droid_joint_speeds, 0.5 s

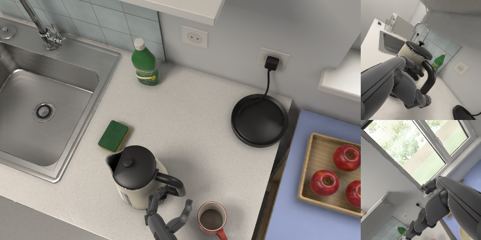R joints 68 35 -29 122 -107 59 -79, 438 -38 565, -11 98 -16, 99 10 -1, 96, tips 17 -13 122, 29 106 123, 6 107 125, -18 107 121. L joints -8 6 -15 121 -74 -98 147, 368 391 147, 74 58 -34, 61 -80 -3, 51, tips 17 -13 123, 27 -80 125, 6 -81 125, -16 -81 121. Torso joints 505. Camera 348 194 1114, 12 38 -92, 91 -41 -5

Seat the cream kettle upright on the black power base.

[0.00, 0.00, 0.00, 0.00, 0.00, 0.00, 0.00, 0.00, 0.000, 0.000, 0.000, 0.000, 0.000, 0.000, 0.000, 0.000, 0.000, 0.000, 0.000, 0.000, 0.10, 0.03, 0.07, -0.16, 0.08, 0.08, 0.01, 0.51, 0.000, -0.010, 0.000, 0.000, 0.006, 0.000, 0.000, 0.003, 0.000, 0.001, 0.004, 0.000, 0.000]
